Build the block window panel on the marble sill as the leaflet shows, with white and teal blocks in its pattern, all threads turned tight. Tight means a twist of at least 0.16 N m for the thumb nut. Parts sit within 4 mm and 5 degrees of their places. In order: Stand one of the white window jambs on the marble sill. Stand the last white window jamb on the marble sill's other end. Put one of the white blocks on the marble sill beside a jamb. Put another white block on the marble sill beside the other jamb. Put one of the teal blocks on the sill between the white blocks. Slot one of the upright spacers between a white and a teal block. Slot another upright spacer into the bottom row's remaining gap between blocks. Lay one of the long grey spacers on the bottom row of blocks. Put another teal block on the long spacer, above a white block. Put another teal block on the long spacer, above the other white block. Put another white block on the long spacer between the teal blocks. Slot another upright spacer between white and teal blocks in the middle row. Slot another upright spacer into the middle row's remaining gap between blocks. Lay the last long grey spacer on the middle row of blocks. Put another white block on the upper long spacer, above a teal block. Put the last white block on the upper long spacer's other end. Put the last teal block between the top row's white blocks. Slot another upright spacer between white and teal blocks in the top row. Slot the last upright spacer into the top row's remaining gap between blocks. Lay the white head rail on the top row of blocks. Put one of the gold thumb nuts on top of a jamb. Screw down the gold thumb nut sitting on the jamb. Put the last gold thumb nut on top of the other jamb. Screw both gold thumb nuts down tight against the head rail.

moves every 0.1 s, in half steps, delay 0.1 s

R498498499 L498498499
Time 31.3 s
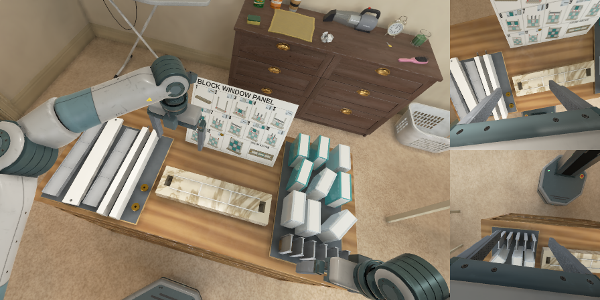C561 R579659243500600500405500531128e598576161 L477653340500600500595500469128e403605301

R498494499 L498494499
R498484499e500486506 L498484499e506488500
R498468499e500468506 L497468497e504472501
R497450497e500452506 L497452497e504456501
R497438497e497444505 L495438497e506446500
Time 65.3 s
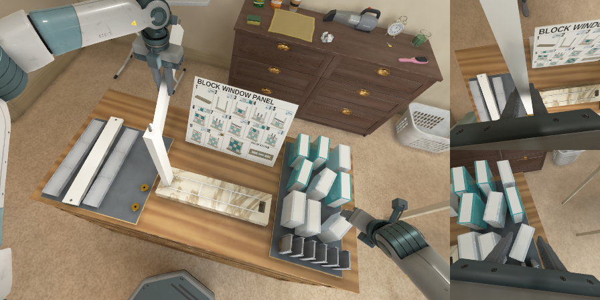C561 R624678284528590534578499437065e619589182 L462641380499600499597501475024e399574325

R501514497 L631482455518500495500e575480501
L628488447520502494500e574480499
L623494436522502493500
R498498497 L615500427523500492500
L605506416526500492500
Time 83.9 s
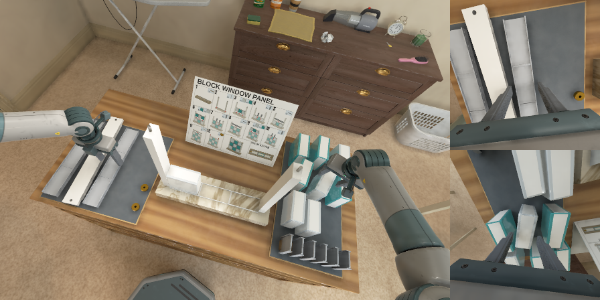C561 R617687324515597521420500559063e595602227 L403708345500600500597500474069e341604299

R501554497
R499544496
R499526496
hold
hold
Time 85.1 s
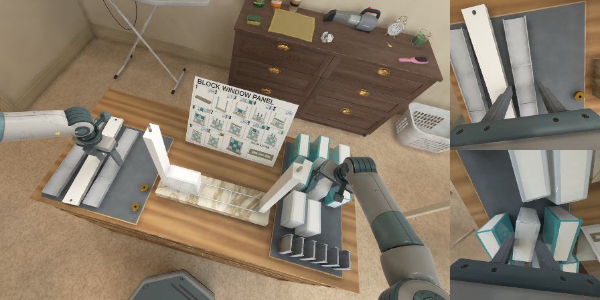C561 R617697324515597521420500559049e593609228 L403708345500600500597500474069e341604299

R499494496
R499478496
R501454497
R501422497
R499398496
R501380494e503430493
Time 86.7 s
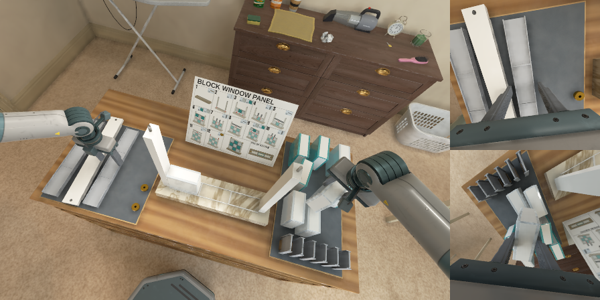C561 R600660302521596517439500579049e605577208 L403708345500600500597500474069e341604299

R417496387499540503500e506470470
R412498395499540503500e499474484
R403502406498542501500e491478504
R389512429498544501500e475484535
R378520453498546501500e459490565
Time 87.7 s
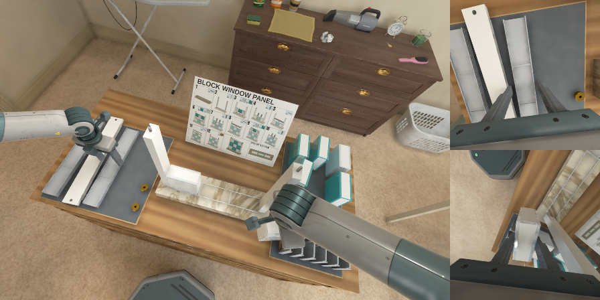C561 R555665275526596500497500600049e594569220 L403708345500600500597500474069e341604299

R384534538501536502500
R404536558501530502500
R429536582503524501500
R466534601502514499500
R495532606
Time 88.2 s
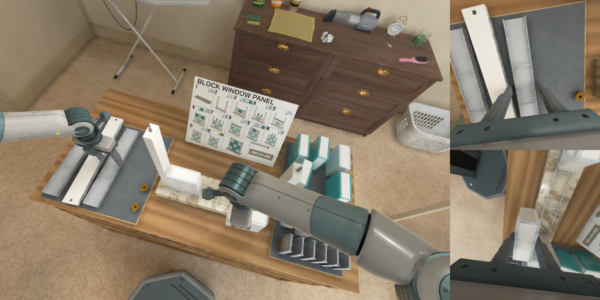C561 R532673286525597494523501597049e576576240 L403708345500600500597500474069e341604299

R523534590e461546535
R541536566e482540519
R547532539e498534508
R544524519e507524500
R530514506e506514498
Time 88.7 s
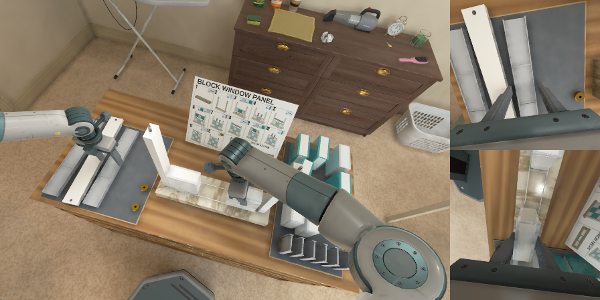C561 R534681304525597493526501597049e568585247 L403708346500600500597500474069e341604299

R514504500
hold
hold
hold
R505502497
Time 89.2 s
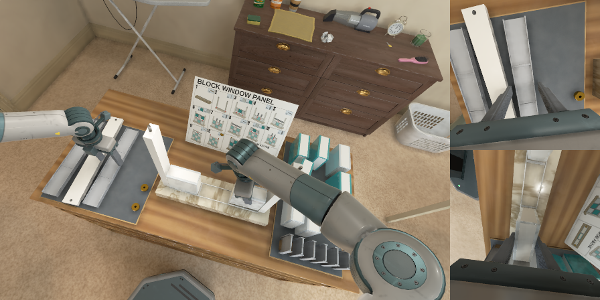C561 R538684306525597494525500597049e569586246 L403708345500600500597500474069e341604299

R507508496
R507514496501502502500
R505516497
R502516496
R502514496500500500500
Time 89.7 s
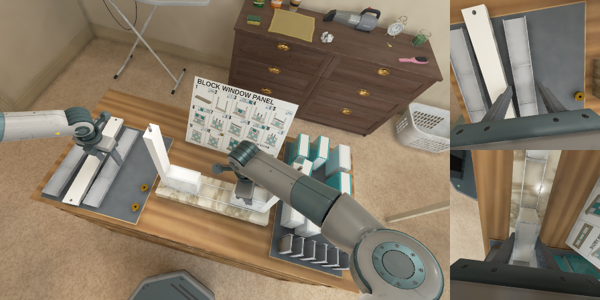C561 R539686306525597494526500597049e570588246 L403708345500600500597500474069e341604299

R499508496
R501502497
hold
hold
R501502497500500500516
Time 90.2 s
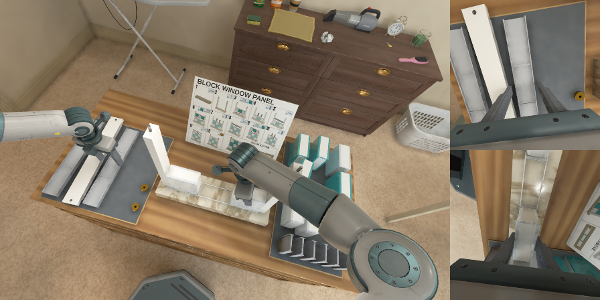C561 R539688306525597494526500597049e570589247 L403708345500600500597500474069e341604299

hold
hold
hold
R501486497
R501466497
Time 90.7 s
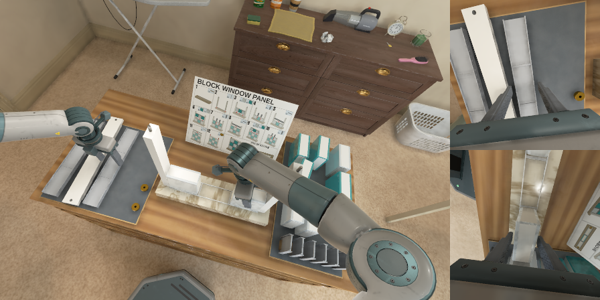C561 R539688306525597493526500597065e569590247 L403708345500600500597500474069e341604299

R499438496
R500414493
R485410474500494500500
R463430440500484500500
R442456409500474500500
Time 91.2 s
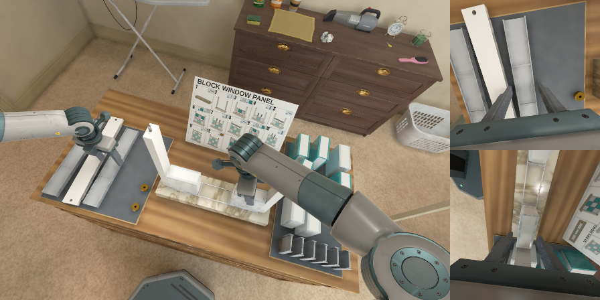C561 R538674304525597494524500597065e571582245 L403708345500600500597500474069e341604299

R433476391500468500500e513456480
R456486390498464501500
R502494398498460501500
R555500416498460501500
R600504437498462501500
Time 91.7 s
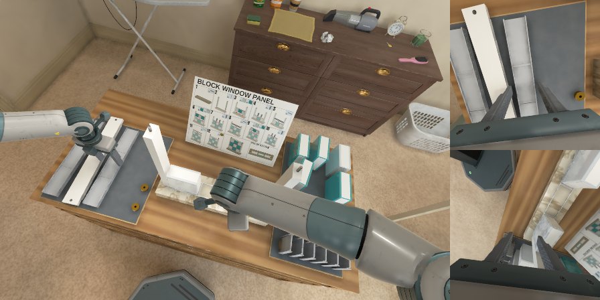C561 R530670283526597501498499600065e576572238 L402708345501600500597499474069e341604299

R622506453498466501500e595502411
R631506462498468501500e592504404
R632506464500468500500e586508401
R630506465499468498500e582510396
R632506468499466498500e576510393
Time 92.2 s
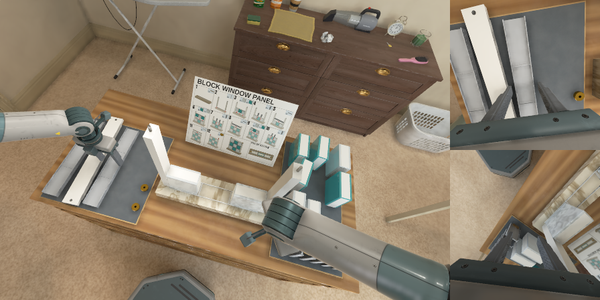C561 R556671273524597508473499596065e596572218 L403708345500600500597500474069e341604299

R633506477500464500500
R628506502500462500500
R613508538502460499500
R591510577501458497500
R563508607501460497500e487524539
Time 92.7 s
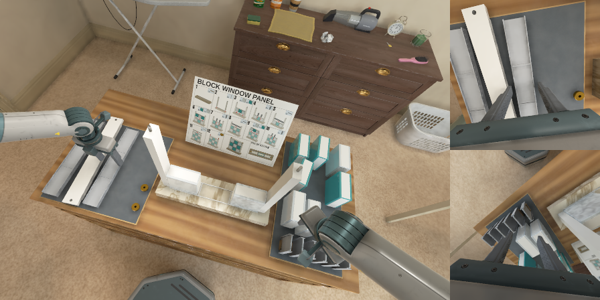C561 R583673274521597514447499585065e610575198 L403708345500600500597500474069e341604299

R540506627501464497500e471524569
R527504633502466499500e463528582
R521506634502466499500e457536588
R521506634502466499500
R521506634502466499500
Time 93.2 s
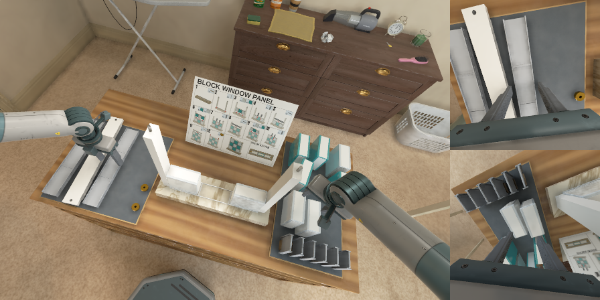C561 R592675301517597518426500567065e605581209 L403708345500600500597500474069e341604299

R521504634503468501500
R518510627503470501500
R515518614504472499500
R508528585503478498500
R503538548
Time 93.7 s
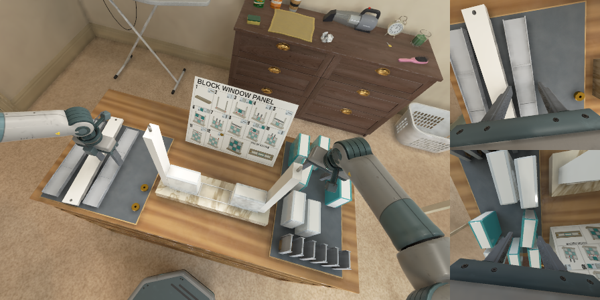C561 R597677326512597522414499551065e593592228 L403708345500600500597500474069e341604299

R498534518
R498522501
hold
hold
hold
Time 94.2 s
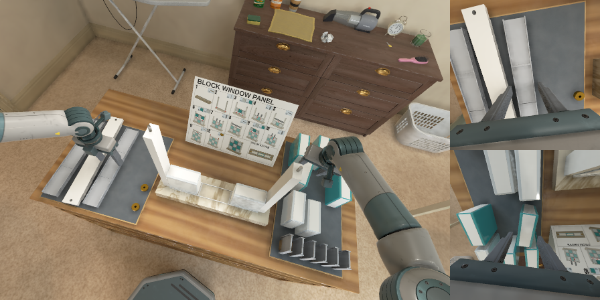C561 R598683333512597523411500546065e588599233 L403708345500600500597500474069e341604298

hold
hold
R498512497
R496528498
R496548498
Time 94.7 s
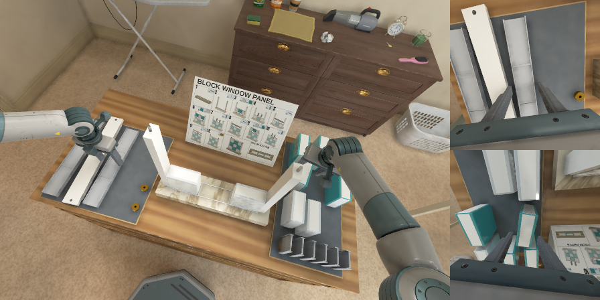C561 R597684333512596523411500546065e588599233 L403708345500600500597500474069e341604299

R497556499
R501556497500500500500
R501546497
R499528496
hold
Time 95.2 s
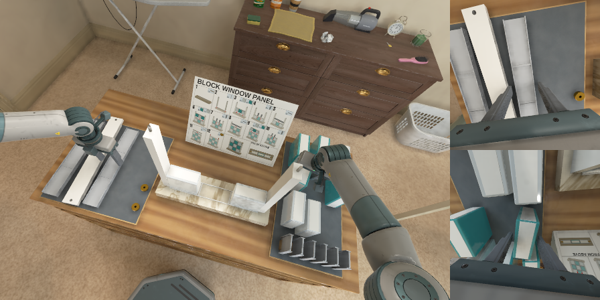C561 R597696333512597523411500546065e587606235 L403708345500600500597500474069e341604299

hold
R499498496
hold
R501498497500500500460
R501498497500500500460
R501498497500500500460
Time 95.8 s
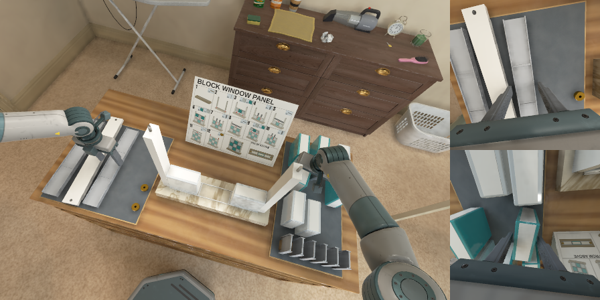C561 R597697333512597523411500546051e586607235 L403708345500600500597500474069e341604299

R499498496500500500490
R499498496500500500490
R499498496500500500490
R499494496
R499476496
R501452497
R501420497
R501394497
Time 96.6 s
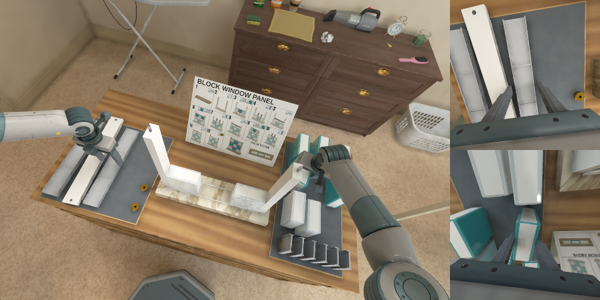C561 R597694333512597523411500546049e587606235 L403708345500600500597500474069e341604299

R499376496e501430497
R500366493e499424496
R492372474500506500500e511422481
R486388449500514500500e525422462
R475424414500524500500e543428441
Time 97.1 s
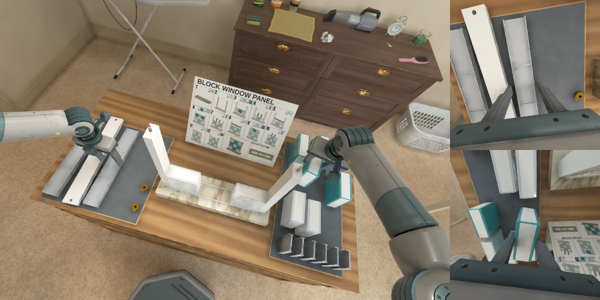C561 R596669333512597523411500546049e589590232 L403708345500600500597500474069e341604298

R466460386501532502500e551438428
R461486368499536503500e551446421
R458494363499538503500e543450424
R457496361498538501500
R457496361498538501500
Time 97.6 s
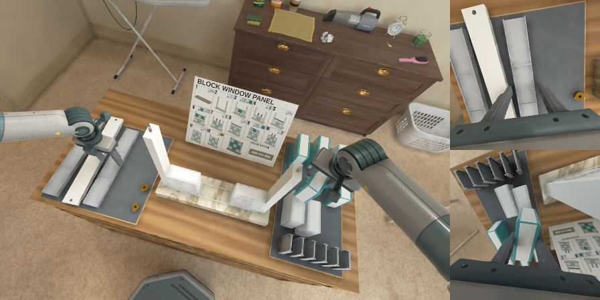C561 R590660313516596521422500563049e600575216 L403708345500600500597500474069e341604299

R457496361498538501500
R455496362498540501500
R447500368497542502500e511470459
R433504379498544501500e500470478
R413512407498546501500e480478518
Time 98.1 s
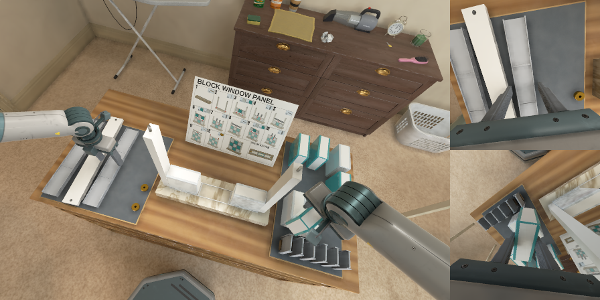C561 R581659284522596516443500582049e606567201 L403708345500600500597500474069e341604299

R393522439498546501500e462488556
R378530477498546501500e443498595
R372534505498542501500e427508615
R370536521498540501500e417516621
R371538525501538502500e411522616
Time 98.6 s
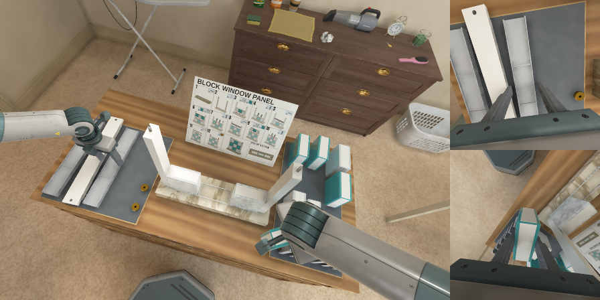C561 R557664270525597506477500597049e597564213 L403708345500600500597500474069e341604299

R371536525501538502500e405526610
R371536525503538501500e400530604
R372536527501538502500e396534597
R374536530501538502500
R379534538501534502500
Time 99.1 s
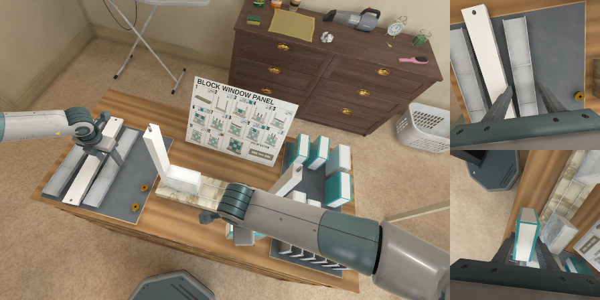C561 R530672277526597498506500600049e576569237 L403708345500600500597500474069e341604299

R393532549503528501500
R415528560502518499500
R440522568
R462516563501504502500
R477510549
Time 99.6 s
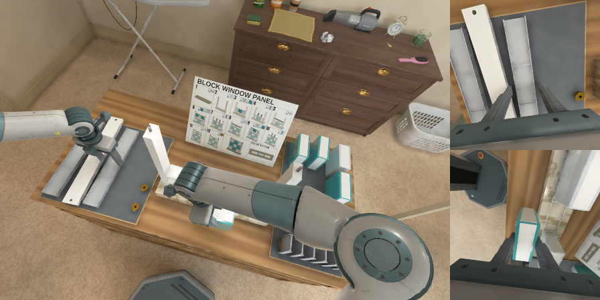C561 R508680288525596493525501597049e556578251 L403708345500600500597500474069e341604299

R489504527
R495500511
hold
hold
hold
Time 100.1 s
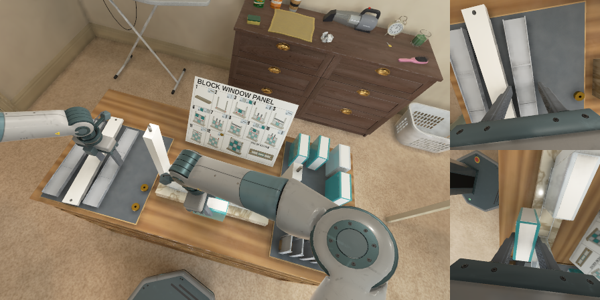C561 R504681295524597493526500597049e551581254 L403708345500600500597500474069e341604299

R506500513
R510502527501500497500
R514504543
R515502552
R517502558
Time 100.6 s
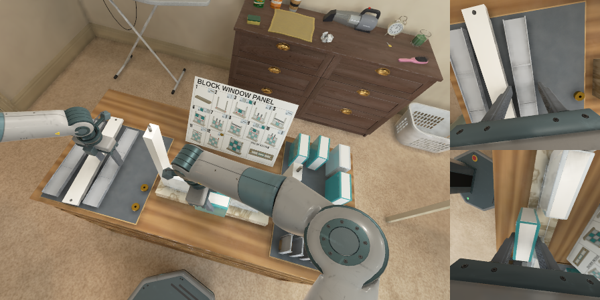C561 R506682300525596493526500597049e550583255 L403708345500600500597500474069e341604299

R517500558
R515502552
R511502543
R509506528
R504510514
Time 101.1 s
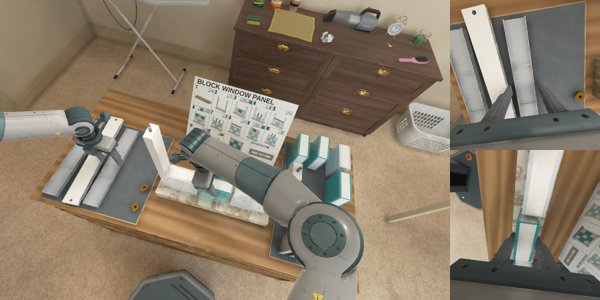C561 R509683312525596493526500597049e546588257 L403708345500600500597500474069e341604299

R501514502
R501514497
R499514496
R499512496
hold
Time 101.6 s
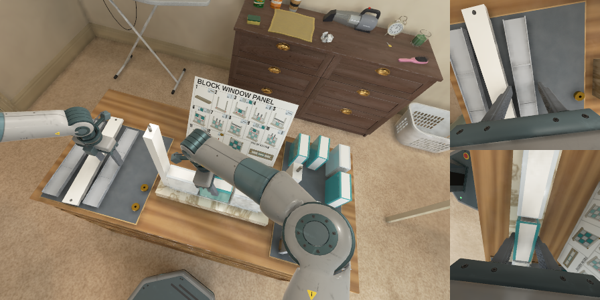C561 R510687314526596493526500597049e545591257 L403708345500600500597500474069e341604299

hold
hold
R501500497500500500519
hold
hold
hold
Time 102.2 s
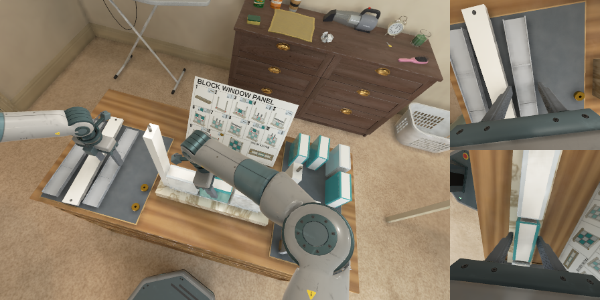C561 R509688314525597494526500597068e545591258 L403708345500600500597500474069e341604299

R501486494
R501466494
R501436494
R500410493e501442490
R505408468501500502500
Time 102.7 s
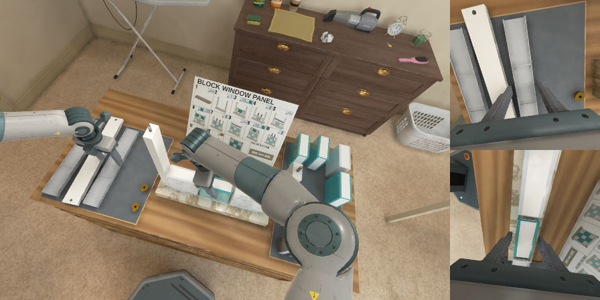C561 R509683313525596494525500597068e545588257 L403708345500600500597500474069e341604299

R512430427502500506500
R523460389501500509500
R533480368502500511500
R550490372502500513500
R570494385502502513500
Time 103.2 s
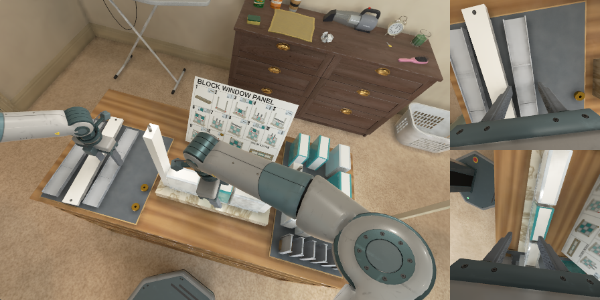C561 R512670298522597496525499597068e559574249 L403708345500600500597500474069e341604299

R596500409502502513500
R614504430500502512500e619500412
R626508448500500512500e615506405
R632508457500500512500
R632508461502500511500
